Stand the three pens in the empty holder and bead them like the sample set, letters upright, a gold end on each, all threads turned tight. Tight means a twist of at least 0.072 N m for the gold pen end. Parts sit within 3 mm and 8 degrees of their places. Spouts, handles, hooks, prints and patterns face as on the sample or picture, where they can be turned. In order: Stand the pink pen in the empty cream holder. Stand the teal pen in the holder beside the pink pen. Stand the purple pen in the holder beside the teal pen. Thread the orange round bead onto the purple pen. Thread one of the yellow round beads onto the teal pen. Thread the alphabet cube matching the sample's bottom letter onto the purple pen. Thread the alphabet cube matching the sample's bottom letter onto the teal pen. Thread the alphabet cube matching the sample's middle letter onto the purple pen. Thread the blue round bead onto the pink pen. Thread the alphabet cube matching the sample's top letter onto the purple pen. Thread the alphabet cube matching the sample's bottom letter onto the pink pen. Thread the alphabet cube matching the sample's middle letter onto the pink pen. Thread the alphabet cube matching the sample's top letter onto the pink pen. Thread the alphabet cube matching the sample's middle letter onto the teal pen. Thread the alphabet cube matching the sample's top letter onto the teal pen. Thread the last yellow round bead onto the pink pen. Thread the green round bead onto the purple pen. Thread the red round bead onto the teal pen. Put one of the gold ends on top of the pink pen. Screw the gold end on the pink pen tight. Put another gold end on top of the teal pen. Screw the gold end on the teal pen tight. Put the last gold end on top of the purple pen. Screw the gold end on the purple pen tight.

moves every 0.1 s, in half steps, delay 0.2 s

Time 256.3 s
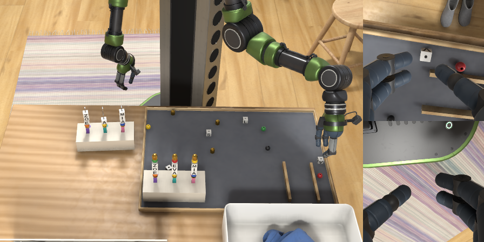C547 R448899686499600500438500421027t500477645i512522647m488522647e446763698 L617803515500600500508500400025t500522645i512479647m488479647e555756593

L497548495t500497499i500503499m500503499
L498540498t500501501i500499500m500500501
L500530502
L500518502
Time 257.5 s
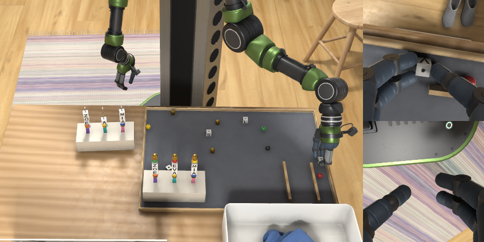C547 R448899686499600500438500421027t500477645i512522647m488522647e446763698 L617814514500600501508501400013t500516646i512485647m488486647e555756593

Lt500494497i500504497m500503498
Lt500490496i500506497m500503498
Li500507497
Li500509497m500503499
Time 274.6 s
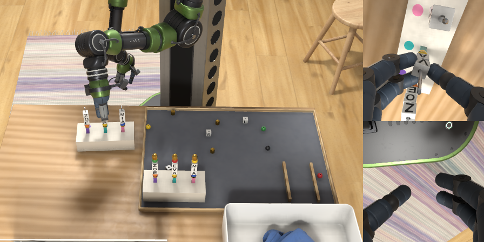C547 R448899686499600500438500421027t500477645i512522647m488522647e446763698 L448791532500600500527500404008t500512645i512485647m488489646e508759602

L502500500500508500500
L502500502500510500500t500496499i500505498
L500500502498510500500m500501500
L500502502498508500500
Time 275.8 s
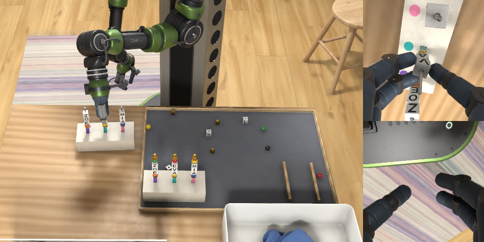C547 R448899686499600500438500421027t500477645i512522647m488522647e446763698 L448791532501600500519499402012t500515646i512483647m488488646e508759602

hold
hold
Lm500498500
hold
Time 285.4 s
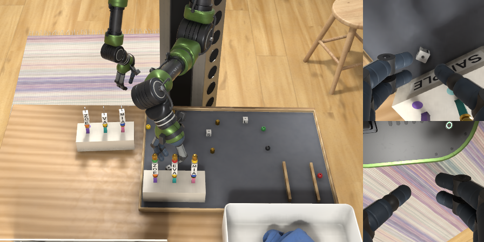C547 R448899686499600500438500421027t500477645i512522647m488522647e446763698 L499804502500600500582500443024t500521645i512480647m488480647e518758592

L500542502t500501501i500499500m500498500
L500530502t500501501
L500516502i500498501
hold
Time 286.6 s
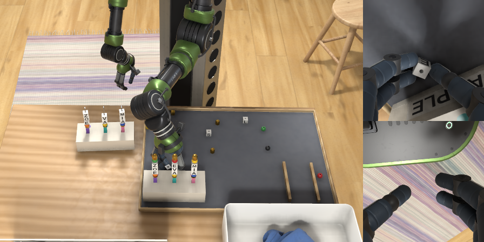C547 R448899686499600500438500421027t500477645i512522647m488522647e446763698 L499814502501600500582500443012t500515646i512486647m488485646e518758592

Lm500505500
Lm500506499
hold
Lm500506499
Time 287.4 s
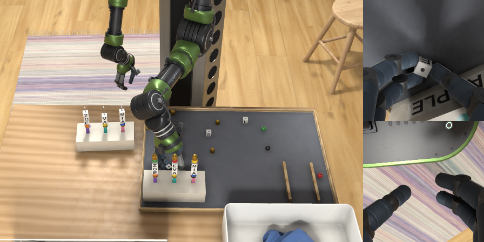C547 R448899686499600500438500421027t500477645i512522647m488522647e446763698 L499814502501600500582500443008t500515645i512486647m488493646e518758592

hold
Lt500496499i500507498
hold
hold
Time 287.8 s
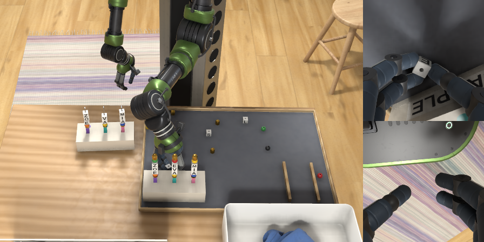C547 R448899686499600500438500421027t500477645i512522647m488522647e446763698 L499814502501600500582500443006t500513645i512487647m488493646e518758592

L502486500
L502466502
L500434502500506500500
L495408505500512500500
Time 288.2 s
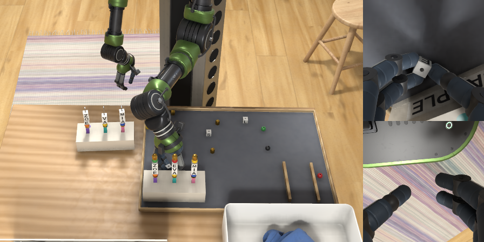C547 R448899686499600500438500421027t500477645i512522647m488522647e446763698 L499813502501600500582500443006t500513645i512487647m488493646e518758592

L484390509500516500500
L470386516502518500500
L452392527502518500500t500494498i500508497
L433404535500518500500t500493497i500509496m500502499
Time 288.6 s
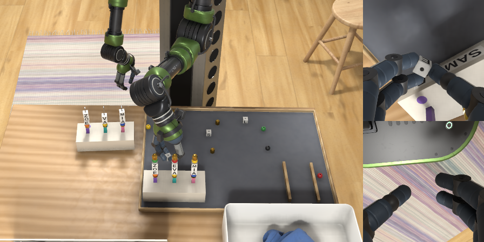C547 R448899686499600500438500421027t500477645i512522647m488522647e446763698 L498798503500600500579499438006t500513645i512487647m488494646e517758592

L417424546500518500500
L403442551500520500500i500510496
L396462556502520500500m500502500
L392476557502518500500t500495498i500509496m500501500
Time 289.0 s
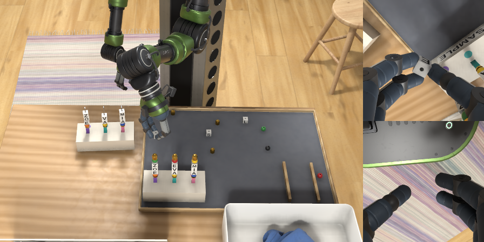C547 R448899686499600500438500421027t500477645i512522647m488522647e446763698 L487780509500600500571499430005t500513644i512487647m488494645e513757591

L390486559502518502500t500494498i500510496
L390490559500518502500t500496499i500508497m500499500
L394490558500518502500
L401490553500518500500
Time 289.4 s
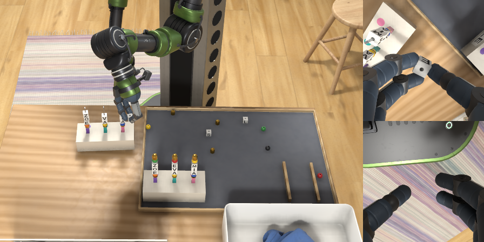C547 R448899686499600500438500421027t500477645i512522647m488522647e446763698 L467774519501600500562500422005t500513644i512487647m488494646e506756592

L422492543502514500500
L444496531502510502500
L470498516
hold
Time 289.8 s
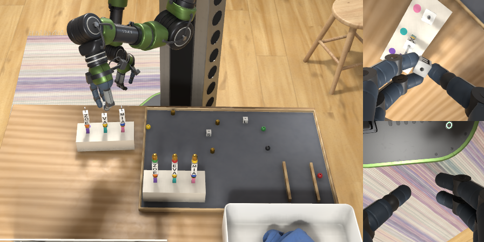C547 R448899686499600500438500421027t500477645i512522647m488522647e446763698 L449773529501600500553499415006t500513645i512487647m488493646e499754594

hold
hold
hold
hold
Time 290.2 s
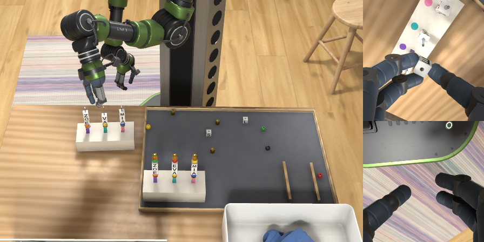C547 R448899686499600500438500421027t500477645i512522647m488522647e446763698 L445772531500600500551500414006t500513645i512487647m488493646e497754594

L504504503
L505506505
L509506506500498498500
L509506506
L509508506502498498500
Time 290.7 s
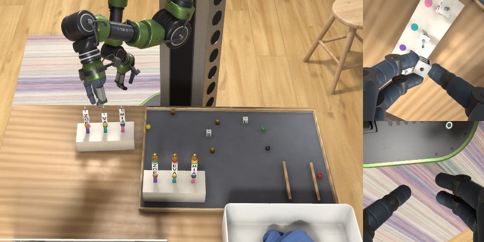C547 R448899686499600500438500421027t500477645i512522647m488522647e446763698 L446773531500600500552501414006t500513645i512487647m488493646e498754594

L507508506
L509508506
L509508506500498498500
L509508506
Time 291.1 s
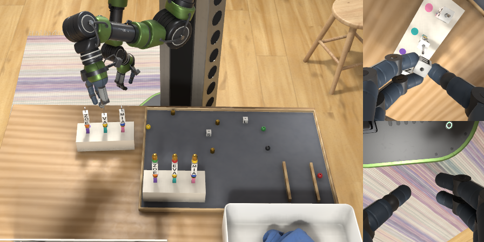C547 R448899686499600500438500421027t500477645i512522647m488522647e446763698 L447774532501600501552501415006t500513645i512487647m488493646e499755595

L507508506502498498500
L507510506
L505512503
L504512503
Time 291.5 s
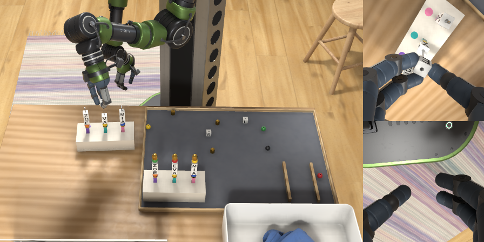C547 R448899686499600500438500421027t500477645i512522647m488522647e446763698 L448775533501600502553501415006t500513645i512487647m488493646e499755596

L502510500
L500510500
L500510500
L502508502
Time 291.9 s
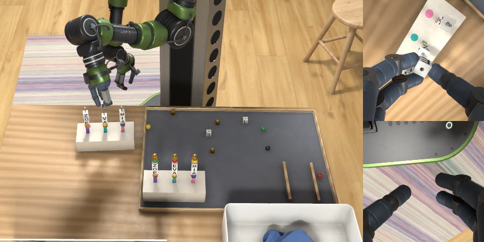C547 R448899686499600500438500421027t500477645i512522647m488522647e446763698 L448777533502600503554501416006t500513645i512487647m488493646e500755596

hold
L502502502
hold
hold
L498512498
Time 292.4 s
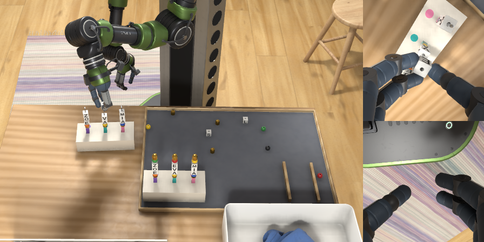C547 R448899686499600500438500421027t500477645i512522647m488522647e446763698 L448778533502600503553501416006t500513645i512487647m488493646e501756596

L497522495
L497530495
L498532498
L500530500
L502524502t500496499i500507498m500500501
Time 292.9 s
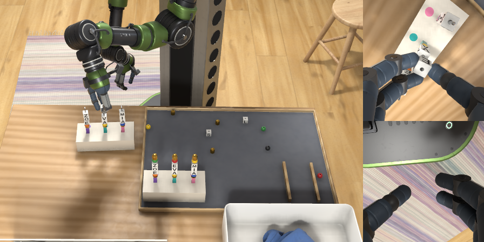C547 R448899686499600500438500421027t500477645i512522647m488522647e446763698 L448781532502600503554501416006t500513645i512487647m488493646e501756596

L502516502t500499499i500502499m500500501
Lt500501500i500499500m500499500
Lt500502500i500498500m500498499
Lt500503500i500497500m500496499
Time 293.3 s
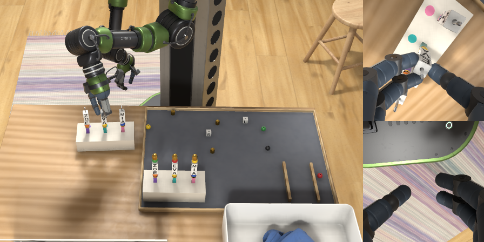C547 R448899686499600500438500421027t500477645i512522647m488522647e446763698 L448785532502600503554501416006t500513645i512486647m488493646e502756597

Lt500505500i500496500m500495500
Lt500507501i500494500m500489501
Lt500505501i500496500m500490501
Lt500503500
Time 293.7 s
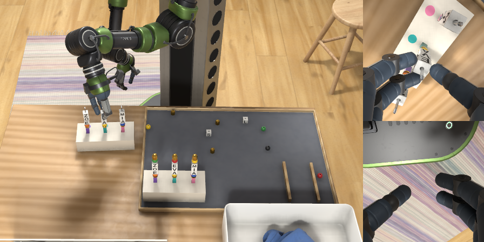C547 R448899686499600500438500421027t500477645i512522647m488522647e446763698 L448786532502600503553501416013t500517645i512483647m488490645e502756597

hold
Lm500498500
hold
hold
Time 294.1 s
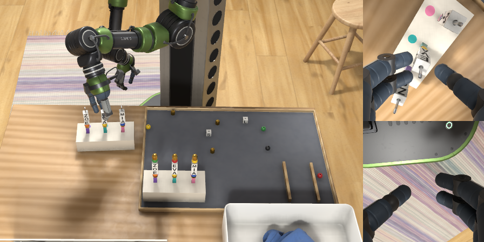C547 R448899686499600500438500421027t500477645i512522647m488522647e446763698 L448786532502600503553501416024t500521645i512480647m488481646e502756597

hold
L502490500
L502476500
L502458500
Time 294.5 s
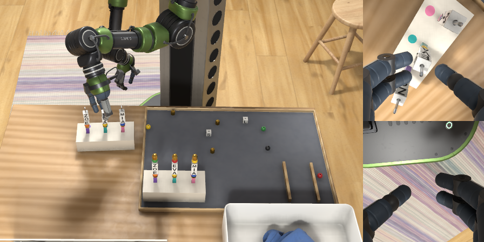C547 R448899686499600500438500421027t500477645i512522647m488522647e446763698 L448786532502600503553501416025t500522645i512479647m488480646e502756597

L502444500t500498500i500502499m500502500
L509434504500508500500i500504499
L519434508500520502500i500502499
L545456520498530502500t500498499i500503499m500502499
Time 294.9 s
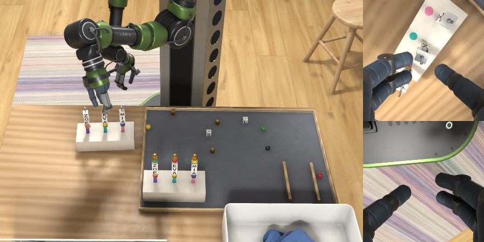C547 R448899686499600500438500421027t500477645i512522647m488522647e446763698 L448777532501600502553501415024t500521645i512480647m488480646e500755596

L570482529498536502500t500499500i500499500m500501500
L586506536500540500500m500500501
L592520538500540500500i500499501m500499501
L590532537500540500500
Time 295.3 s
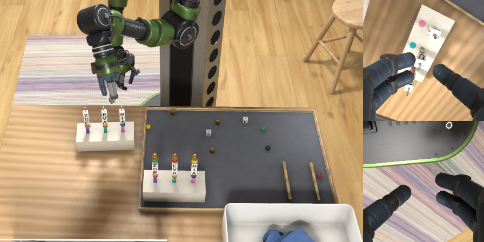C547 R448899686499600500438500421027t500477645i512522647m488522647e446763698 L456770535501600501537501407020t500519645i512482646m488482646e505757599

L585542534498540502500t500501500
L575554532498540502500
L568568528498540502500
L554580524500540500500
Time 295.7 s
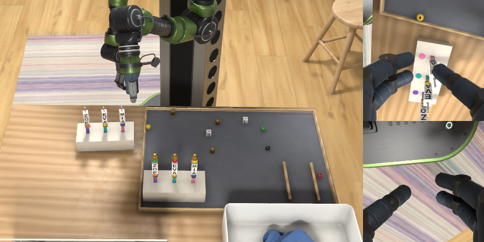C547 R448899686499600500438500421027t500477645i512522647m488522647e446763698 L472776541501600501512501401021t500519645i512481647m488481647e521762611

L541588517500540500500
L526590512500540500500
L515586507498536502500
L507572504498526502500
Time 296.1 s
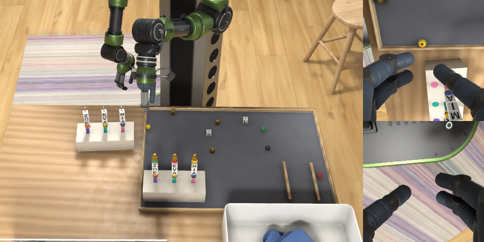C547 R448899686499600500438500421027t500477645i512522647m488522647e446763698 L482790545501600501486501401022t500520645i512481647m488481647e534763625

L504552503500514502500
L502530502500506502500
hold
L502504500
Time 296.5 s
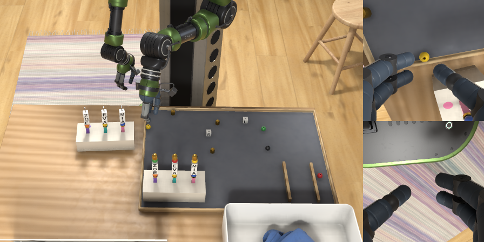C547 R448899686499600500438500421027t500477645i512522647m488522647e446763698 L483802546500600500471500404022t500520645i512482647m488481647e538762631

hold
hold
L500516500i500501500m500501500
L500532498500500498500t500497499i500503499m500504499
L500548498t500499501i500501500m500501500
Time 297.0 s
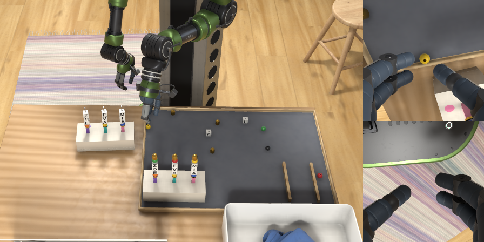C547 R448899686499600500438500421027t500477645i512522647m488522647e446763698 L483803546500600500471500404022t500520645i512482647m488481647e538762632

L500550498t500498499i500503499m500503499
L502546500t500500501i500499500m500499500
L502534500
L502520500
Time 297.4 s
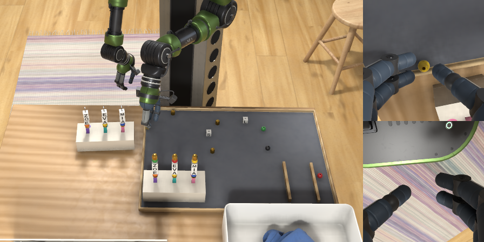C547 R448899686499600500438500421027t500477645i512522647m488522647e446763698 L483810545501600500471500404018t500519645i512483646m488483647e538762632

hold
hold
L500502502t500495500i500504500m500504500
Lt500494500m500505500
